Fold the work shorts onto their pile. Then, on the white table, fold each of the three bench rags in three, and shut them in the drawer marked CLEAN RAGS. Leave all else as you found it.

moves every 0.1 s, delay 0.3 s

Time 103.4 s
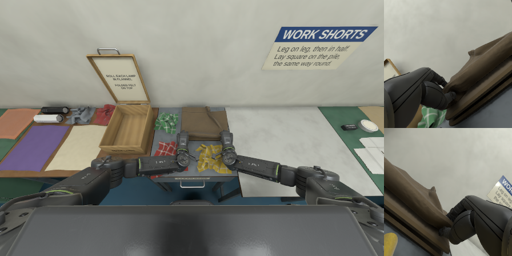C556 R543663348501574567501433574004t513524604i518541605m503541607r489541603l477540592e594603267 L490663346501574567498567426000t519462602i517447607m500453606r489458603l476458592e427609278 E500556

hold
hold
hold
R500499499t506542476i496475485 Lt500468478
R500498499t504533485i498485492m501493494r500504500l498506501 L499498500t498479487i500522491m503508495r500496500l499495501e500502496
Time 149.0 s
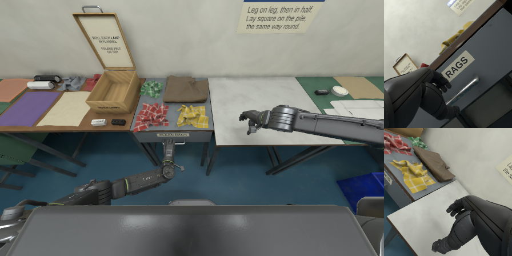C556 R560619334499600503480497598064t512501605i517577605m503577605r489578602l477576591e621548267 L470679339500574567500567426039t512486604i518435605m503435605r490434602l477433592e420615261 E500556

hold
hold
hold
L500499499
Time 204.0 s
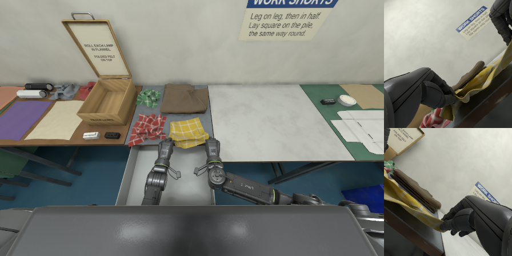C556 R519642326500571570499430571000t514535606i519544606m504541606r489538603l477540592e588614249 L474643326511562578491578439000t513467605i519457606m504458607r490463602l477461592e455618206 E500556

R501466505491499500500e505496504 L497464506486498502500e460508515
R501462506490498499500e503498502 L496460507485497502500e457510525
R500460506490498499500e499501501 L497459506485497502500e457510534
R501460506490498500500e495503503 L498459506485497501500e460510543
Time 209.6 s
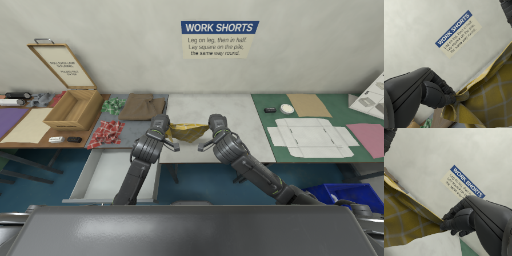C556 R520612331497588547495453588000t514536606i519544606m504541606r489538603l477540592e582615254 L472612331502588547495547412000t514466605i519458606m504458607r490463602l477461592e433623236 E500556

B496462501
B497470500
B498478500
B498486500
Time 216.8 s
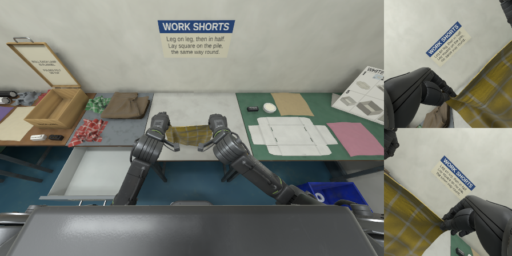C556 R520612330497588547495453588000t514536606i519544606m504541606r489538603l477540592e582615254 L472612330502588547495547412000t508455601i519460605m503435605r490433602l477431592e433623236 E500556

hold
hold
hold
B497500500
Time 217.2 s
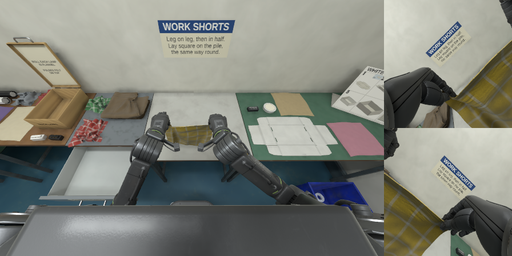C556 R520612330497588547495453588000t514536606i519544606m504541606r489538603l477540592e582615254 L472612330502588547495547412000t508455601i519460605m503435605r490433602l477431592e433623236 E500556

B486500500
B471500500
B457500500
B451500500
B454500499
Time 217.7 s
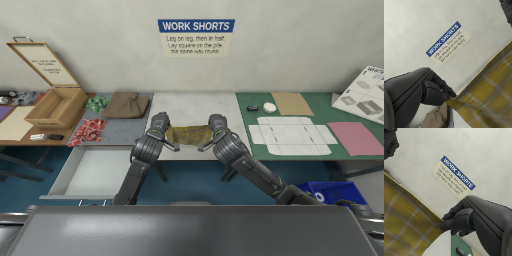C557 R520613329497589546495454588000t514536606i519544606m504541606r489538603l477540592e582615249 L472612329502589546495546411000t508455601i519460605m503435605r490433602l477431592e433623231 E500556

B465501499
B482501500
hold
hold
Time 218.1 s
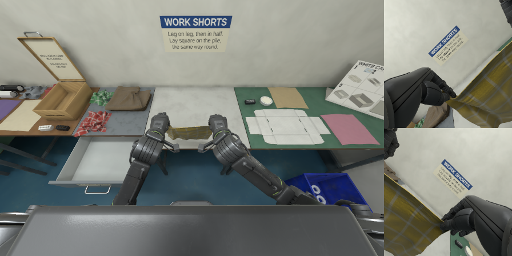C556 R520611331497588548495452588000t514536606i519544606m504541606r489538603l477540592e582616255 L472611331502588548495548412000t508455601i519460605m503435605r490433602l477431592e433624238 E500556

hold
hold
hold
hold
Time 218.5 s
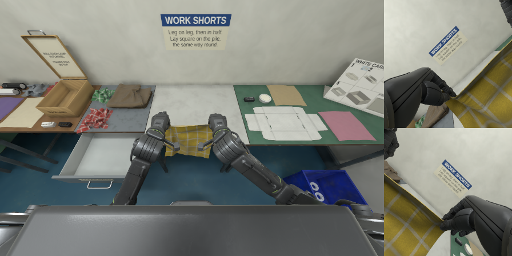C556 R520612330497588547495453588000t514536606i519544606m504541606r489538603l477540592e582615253 L472612330502589546495547412000t508455601i519460605m503435605r490433602l477431592e433623235 E500556

hold
hold
hold
hold
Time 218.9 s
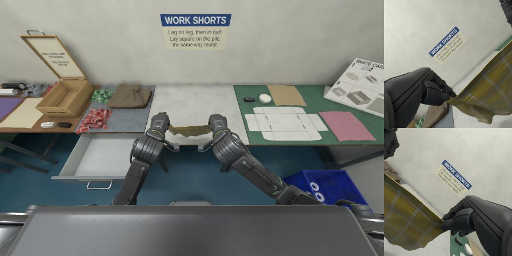C556 R520612331497588547495453588000t514536606i519544606m504541606r489538603l477540592e582616255 L472612331502588547495547412000t508455601i519460605m503435605r490433602l477431592e433623237 E500556

hold
hold
R500500499 L500500499
R500504500e500504501 L500504500e500505501
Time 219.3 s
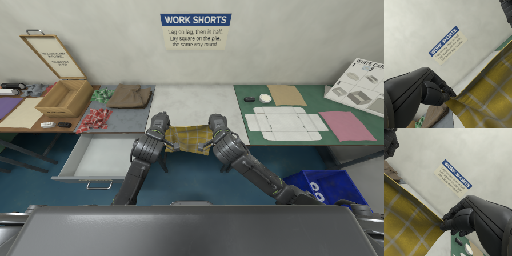C556 R520612330497588547495453588000t514536606i519544606m504541606r489538603l477540592e582615254 L472612330502588547495547412000t508455601i519460605m503435605r490433602l477431592e433623236 E500556

R500511500e500511501 L500511500e500511501
R500519499e500520500 L500519499e500519500
R500527499e500525499 L500527499e499525498
R500532499e500528497 L499532499e499527497
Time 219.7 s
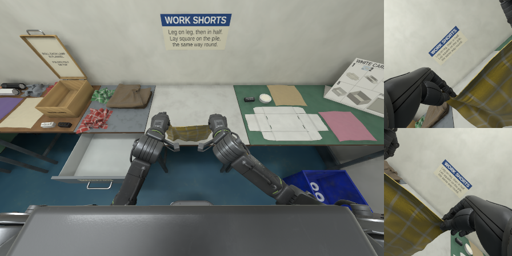C556 R520612331497588547495453588000t514536606i519544606m504541606r489538603l477540592e582616254 L472612331502588547495547412000t508454601i519460605m503435605r490433602l477431592e433624236 E500556

R500531499e500528498 L499531499e499528498
R500530499e500528498 L500531499e500528498
R500527499e500528500 L500527499e500528500
R500527499e500528501 L500527499e500528501
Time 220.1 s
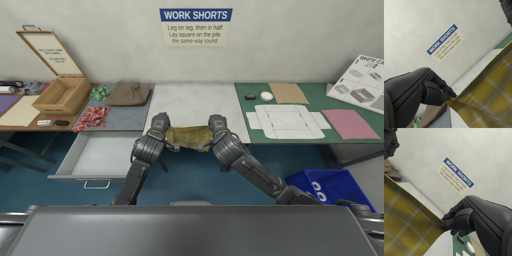C556 R520613331498588547495453588000t514536606i519544606m504541606r489538603l477540592e582617253 L472613331502588547495547412000t508454601i519460605m503435605r490433602l477431592e433624236 E500556

R500528499e500528501 L500527499e500528500
R499528499e500528501 L500528499e500528500
R499528499e500528500 L500528499e500528500
R500526498e500528500 L500527499e500528500
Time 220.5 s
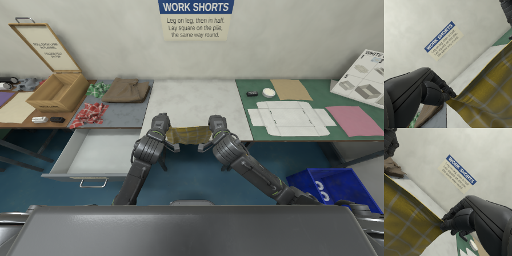C556 R520614331497588547495453588000t514536606i519544606m504541606r489538603l477540592e582617253 L472614331502588547495547412000t508454601i519460605m503435605r490433602l477431592e433624235 E500556

R500526499e500528501 L499526499e500528501
R500525499e500528501 L499525499e500528502
R500522499e499528503 L500522499e501528504
R500516499e499523504 L500516499e501523504
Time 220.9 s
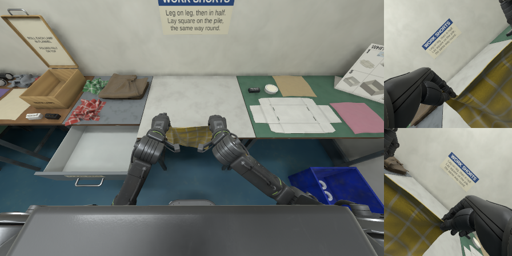C556 R520614331497588547495453588000t514536606i519544606m504541606r489538603l477540592e582617253 L472614331502588547495547412000t508454601i518460605m503435605r490433602l477431592e433624235 E500556

hold
hold
hold
hold
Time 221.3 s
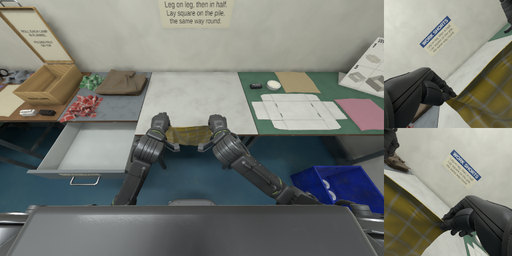C556 R520612331497588547495453588000t514536606i519544606m504541606r489538603l477540592e582616254 L472612331502588547495547412000t508454601i518460605m503435605r490433602l477431592e433624236 E500556

hold
hold
hold
R500503503499500500500 L500504503499500500500
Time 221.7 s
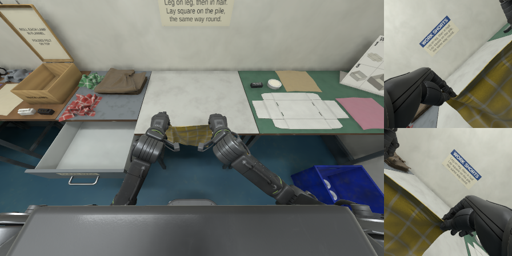C556 R520612331497588547495453588000t514536606i519544606m504541606r489538603l477540592e582615254 L472612331502588547495547412000t508454601i518460605m503435605r490433602l477431592e433623237 E500556

R501508507498500500500e494503498 L500508507498500500500
R501513514497500500500e489505497 L500513514497500500500
R501518519496500500500e489505500 L500517519496500500500
R501520523495500500500 L500520523495500500500e496498521
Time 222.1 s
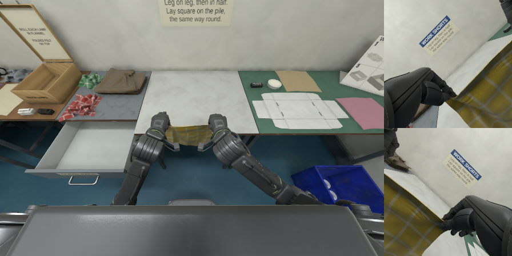C556 R520612331497588547495453588000t514536606i519544606m504541606r489538603l477540592e582616254 L472613331502589546495546412000t508454601i518460605m503435605r490433602l477431592e434623237 E500556

R502520525495500499500 L500521525495500500500e494497524
R501519526494500500500 L500519526494500500500e491495528
R501518527494500500500 L499518526494500500500e494495528
R501516528494500500500 L499516527494500500500e498495528
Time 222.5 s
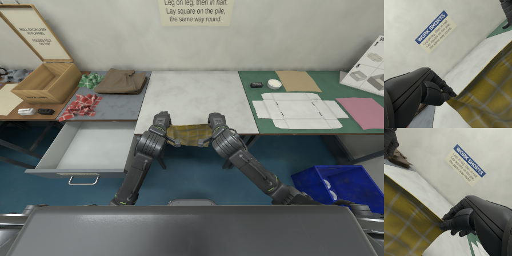C556 R521618337498591542495458590000t514536606i520544606m504541606r489538603l477540592e579617255 L472618337502591542495542409000t508454601i518460605m503435605r490433602l477431592e433623243 E500556

R500515529494500499500 L499515528494500500500
R500514529494500499500 L499514530494500500500
R500513530494500500500 L499514530494500501500
R500513531494500500500 L500512531495500501500e500491532
